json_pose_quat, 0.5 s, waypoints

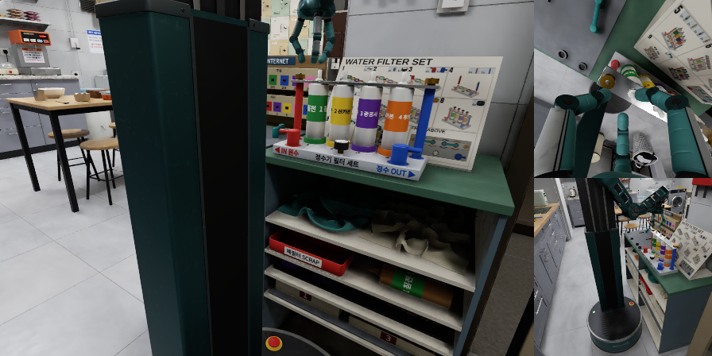R -136 424 1015, 0 0 -100, 100 6 0, 41, tips 0 -29 152, 25 15 152, -25 14 152. Base. Camera 241 -335 983, -53 78 -35, 82 57 2
{"arm": {"position": [-0.136, 0.424, 1.015], "rotation": [0.003, -0.684, -0.730, 0.000], "gripper": 0.041, "thumb": [0.000, -0.029, 0.152], "index": [0.025, 0.015, 0.152], "middle": [-0.025, 0.014, 0.152]}, "base": [0.000, 0.000, 0.000]}

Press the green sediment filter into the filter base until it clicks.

{"arm": {"position": [-0.113, 0.423, 1.017], "rotation": [-0.002, -0.699, -0.715, 0.001], "gripper": 0.026, "thumb": [0.000, -0.019, 0.152], "index": [0.020, 0.011, 0.152], "middle": [-0.018, 0.011, 0.152]}}
